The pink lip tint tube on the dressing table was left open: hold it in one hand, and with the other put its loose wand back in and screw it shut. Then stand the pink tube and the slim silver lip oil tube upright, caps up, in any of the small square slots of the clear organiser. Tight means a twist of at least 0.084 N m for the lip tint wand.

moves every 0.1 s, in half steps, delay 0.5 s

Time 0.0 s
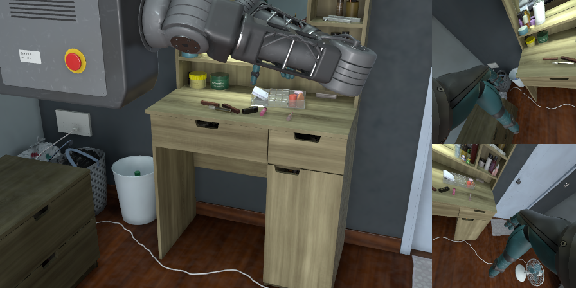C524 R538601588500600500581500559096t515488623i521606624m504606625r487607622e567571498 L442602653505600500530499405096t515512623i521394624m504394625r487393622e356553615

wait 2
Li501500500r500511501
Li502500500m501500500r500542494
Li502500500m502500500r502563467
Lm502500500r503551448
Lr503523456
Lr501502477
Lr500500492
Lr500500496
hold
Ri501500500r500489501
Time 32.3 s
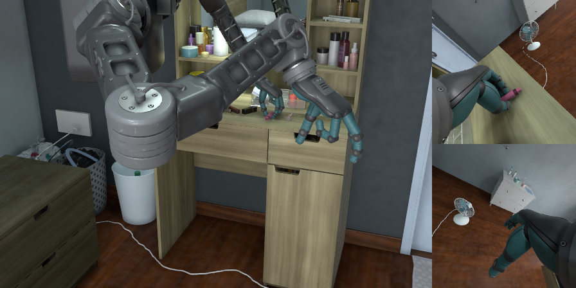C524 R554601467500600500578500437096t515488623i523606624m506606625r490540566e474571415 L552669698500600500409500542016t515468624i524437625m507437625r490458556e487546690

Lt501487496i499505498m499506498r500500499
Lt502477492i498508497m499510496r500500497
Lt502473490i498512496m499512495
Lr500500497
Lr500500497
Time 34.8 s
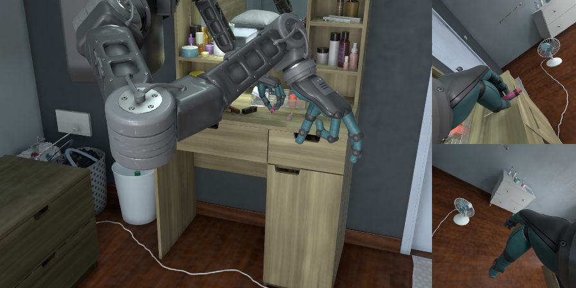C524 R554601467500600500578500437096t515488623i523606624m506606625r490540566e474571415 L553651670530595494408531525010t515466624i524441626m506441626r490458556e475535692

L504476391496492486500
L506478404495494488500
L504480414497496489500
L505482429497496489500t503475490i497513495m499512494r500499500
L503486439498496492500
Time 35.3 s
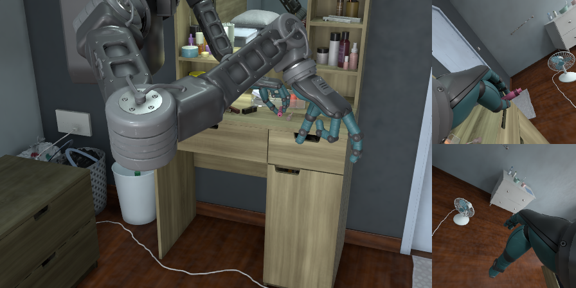C524 R554601467500600500578500437096t515488623i523606624m506606625r490540566e475571415 L555644640544590494412544515010t515466624i524441626m506441626r490458556e475544693

L503488451497496494500
L502490462499498495500
L500494477
hold
hold
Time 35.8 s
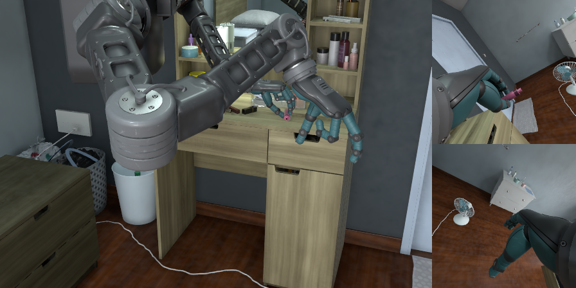C524 R554601467500600500578500437096t515488623i523606624m506606625r490540566e475571415 L556639619552585495415552510010t515466624i524441625m506441625r490457556e473562692

hold
B500500501
B500500505
B500501512
B501502519
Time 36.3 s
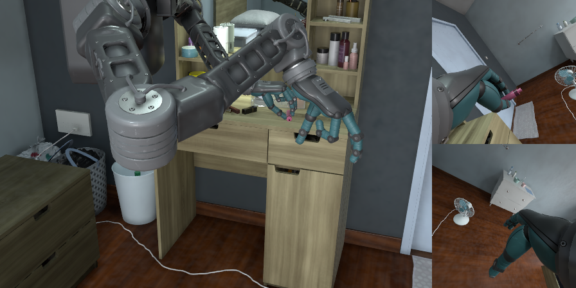C524 R554601467500600500578500437096t515488623i523606624m506606625r490540566e475571415 L557638614554584495416554508010t515466625i524441625m506441625r490457556e473568690

B501502526
B501503533
B501503541
B502504547
B502505553
B502506559
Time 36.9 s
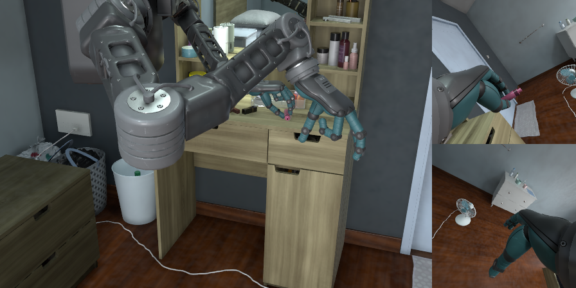C524 R557601471500600500580500440096t515488623i523606624m506606625r490540566e481571417 L554638618554584497416554505010t515466625i524441625m506441625r490457556e467568692

B502506564
B503506569
B504507574
B505507578
B506508582
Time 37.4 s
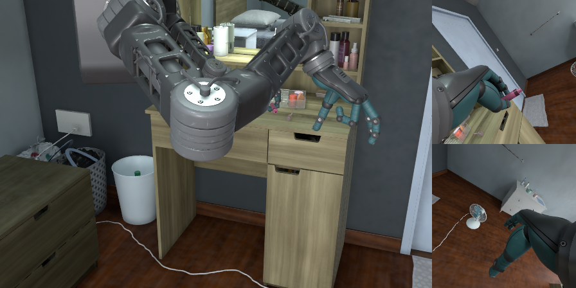C524 R569601492500600500588500453096t515488623i523606624m506606625r490540566e504571427 L544638636554584505416554492010t515466625i524441625m506441625r490457556e443567696

B506508585
B507508588
B508507589
B508507590
B508507591
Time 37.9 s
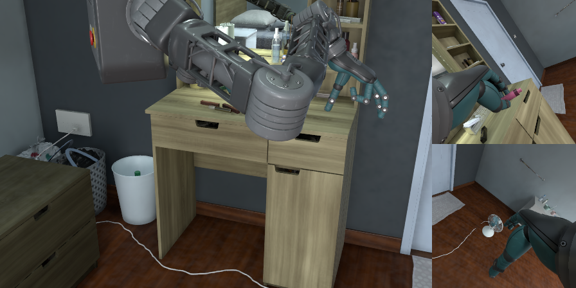C524 R582601528500600500597500477096t515488623i523606624m506606625r490540566e537571450 L521638662551584519421554471010t515466625i524441625m506441625r490457556e408567694

B509506592
L500500500500498500500 B510505591
B510505590
B510504588
B510503586
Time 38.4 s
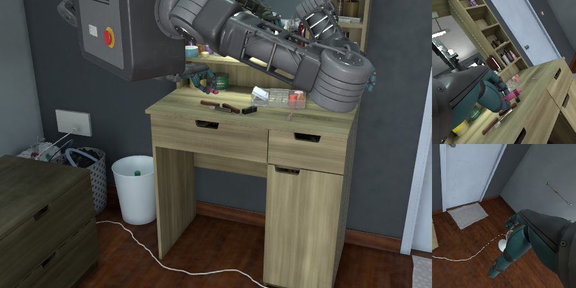C524 R587601576500600500600500508096t515488623i523606624m506606625r490540566e567571488 L488638684543584533434554449010t515466625i524441625m506441625r490457556e370567680

B509502583
B508502580
B508501576
B508501572
B507501567
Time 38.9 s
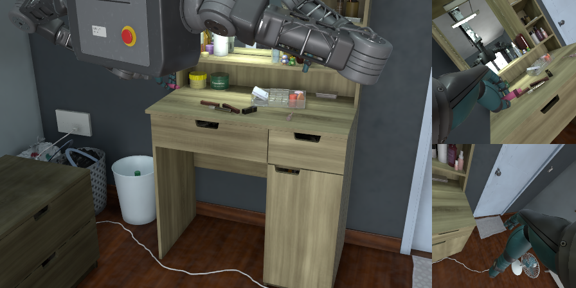C524 R577601623500600500592500538096t515488623i523606624m506606625r490540566e587571533 L449638695530584545453554430010t515466625i524441625m506441625r490457556e340568655

B506500562
B505499556
B505499550
B504500543
B504500537
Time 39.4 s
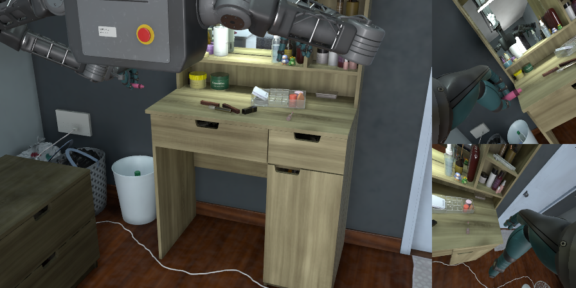C524 R560601659500600500579500562096t515488623i523606624m506606625r490540566e592571574 L417638694517584552474554420010t515466625i524441625m506441625r490457556e322568626

B503499530
B502499523
B501500515
B500500508
hold
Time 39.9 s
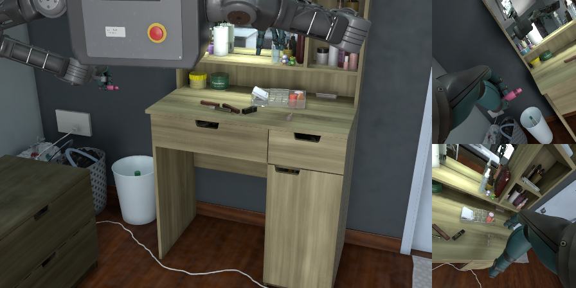C524 R543601679500600500566500575096t515488623i523606624m506606625r490540566e591571599 L397638688508584554489554417010t515466625i524441625m506441625r490457556e316568606

hold
hold
hold
hold
hold
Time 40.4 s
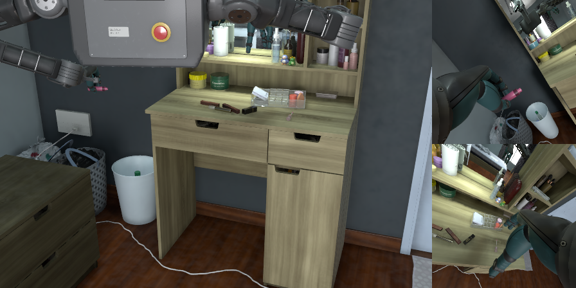C524 R536601685499600500562500579096t515488623i523606624m506606625r490540566e590571606 L390638685504584554494554416010t515466625i524441625m506441625r490457556e315568599

E497501
E481502
E452504
E416507
E384509
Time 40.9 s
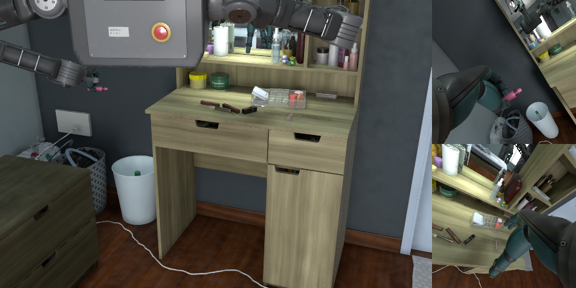C524 R537601684500600500562500579096t515488623i523606624m506606625r490540566e590571606 L390638685504584554494554416010t515466625i524441625m506441625r490457556e315568599

E363511
E356512
E363512
E385510
E419507
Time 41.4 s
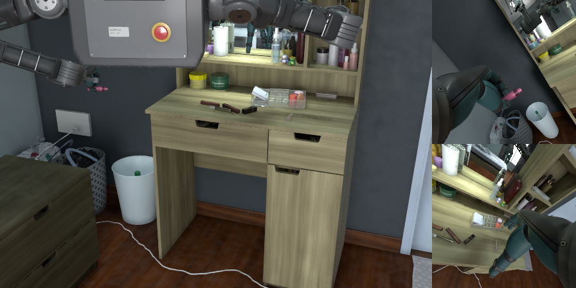C524 R537601684500600500562500579096t515488623i523606624m506606625r490540566e590571606 L390638685504584554494554416010t515466625i524441625m506441625r490457556e315568599

hold
hold
hold
hold
hold
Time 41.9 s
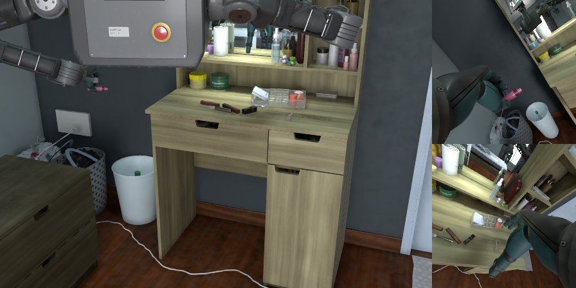C524 R537601684500600500562500579096t515488623i523606624m506606625r490540566e590571606 L390638685504584554494554416010t515466625i524441625m506441625r490457556e315568599

Lt502475491i497514495m500511495
hold
R503508505499504503500t500511501i500485501m500488500
R509520518496512506500
R513536532494522510500t500514501i501488500m500488500
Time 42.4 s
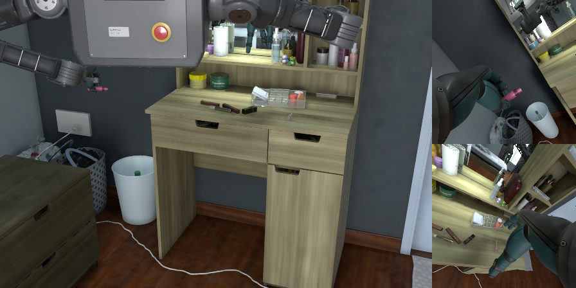C524 R537601684500600500562500579096t515488623i523606624m506606625r490540566e590571606 L390638685504584554494554416010t515466625i524441625m506441625r490457556e315568599

R519548544492532515500t500512500i501489500m500488500
R524564551491540518500t500512500i500488500m500488500
R532576554490550516500t500512500i500488500m500488500
R539588546490556511500t500511500i500488500m500488500
R544594532490560507500t500510500i500495500m500488500
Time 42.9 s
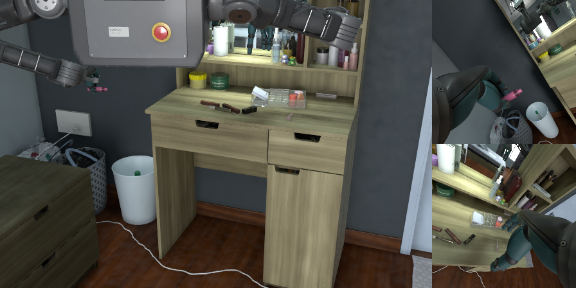C524 R538604688496600498568504574078t515500624i523590625m506594625r490540566e588573608 L390638685504584554494554416010t515466625i523441625m507441625r490457556e315568599

R549598515491560500500t500509500i500495500m500495500
R552598498492560493500t500503500i500497500m500495500e475530512
R551592482494558487500t500503500e480526505
R549582472499554483500t500503499i500498499m500497499
R543572469500546482500t501511498i499494499m500494498r500500498
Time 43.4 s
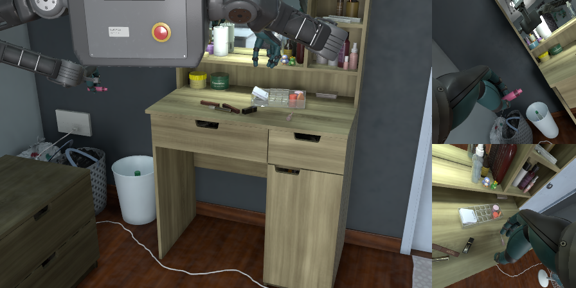C524 R546624699481598494591520537042t515517625i524573626m506575625r490540566e580583616 L390638685504584554494554416010t515466625i523441625m507441625r490457556e315568599

R539566466500540482500t500503500i500498500m500498500r500500499
R533554471501534484500t500507499i500496500m500496500r500500498
R528546476502530486500t499495501i500503501m500503501r500500501
R524536480501524488500
R518530483501518493500 Lt503474489i499512495
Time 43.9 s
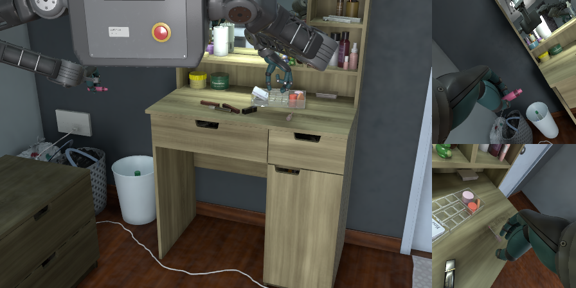C524 R558646696489599498599511490028t515525624i524569625m506569625r490540566e575591616 L390638685504584554494554416010t515466625i523441625m507441625r490457556e315568599

R512520488500512496500i500501500
hold
hold
hold
hold
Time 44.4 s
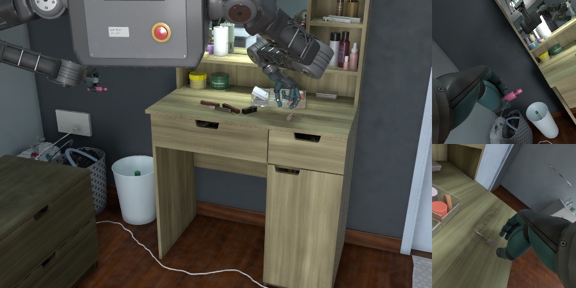C524 R566657690499600500594501466030t515524624i523569626m506569625r490540566e573595614 L390638685504584554494554416010t515466625i523442625m507441625r490457556e315568599

R507512510
R514524520500498500500
R515534522
R510534517500496500500
R506532508
R502528504
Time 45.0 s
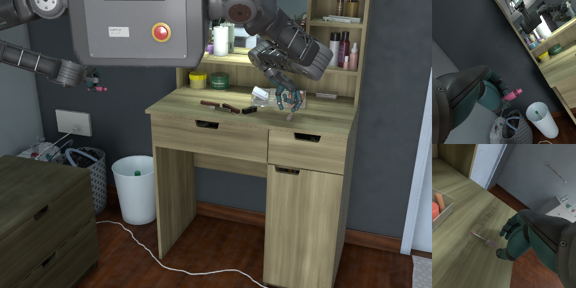C524 R567659690500600500593500464031t515524624i523570626m506570625r490540566e572596614 L390638685504584554494554416010t515466625i524441625m507441625r490457556e315568599

R500522500
R500518500 Lt504475490i497513495
hold
Rt502500500
R498510496
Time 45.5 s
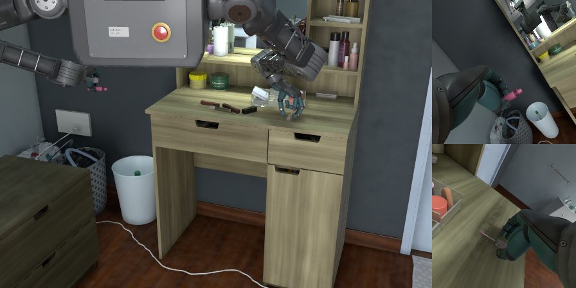C524 R569667693500600500594500465031t515524624i523570626m506570625r490540566e569598617 L390638685504584554494554416010t515466625i524441625m507441625r490457556e315568599

Rt503501500i501501500e500498504
Rt504501501
Ri501501500
hold
R499508494t505500500
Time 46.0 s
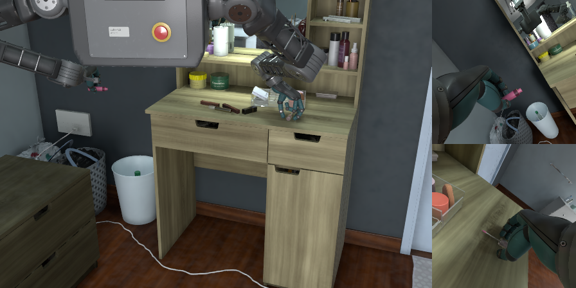C524 R569668694499600500594501465031t513523624i523569625m506570625r490540566e568598617 L390638685504584554494554416010t515466625i523441625m507441625r490457556e315568599

R498504492i499500500
R498502492t502505500i499495500m500495500
Rt500505500
Ri500495500m500495500
Rt499505500i500495500m500495500
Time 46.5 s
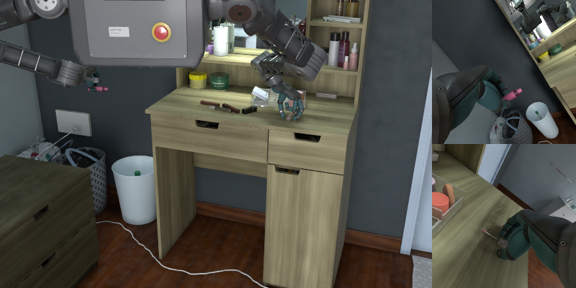C524 R569668694499600500594501466031t514524624i524570625m506570625r490540566e569597617 L390638685504584554494554416010t515466625i523441625m507441625r490457556e315568599

Rt499505500i500495500m500495500
R499502498t499505500i500495500m500495500
Rt500506500i500494500m500495500
Rt500506500i500494500m500495500
R501502497t500502500i500498500m500499500
